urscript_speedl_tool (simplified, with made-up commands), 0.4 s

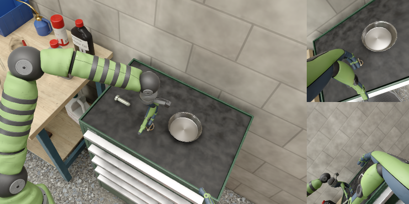R 136 775 185, -40 11 91, 91 -6 40, 118, tips 15 -28 141, 23 110 144, 6 110 144. L 31 933 521, -24 85 -46, -35 -52 -78, 80, tips 15 10 145, 23 -85 144, 6 -86 144. Camera 1031, 6 82 57, 100 -7 0

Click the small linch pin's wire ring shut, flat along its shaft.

right: speedl(in_tool([0.000, 0.000, 0.000, 0.00, 0.00, 0.00]), a=5)
right: rq_move(0)
right: set_thumb([0.000, 0.000, 0.000])
right: set_index([0.000, 0.000, 0.000])
right: set_middle([0.000, 0.000, 0.000])
left: speedl(in_tool([0.001, -0.029, -0.011, -0.29, -0.02, 0.10]), a=5)
left: rq_move(88)
left: set_thumb([0.000, -0.007, 0.000])
left: set_index([0.000, 0.000, 0.000])
left: set_middle([0.000, 0.000, 0.000])
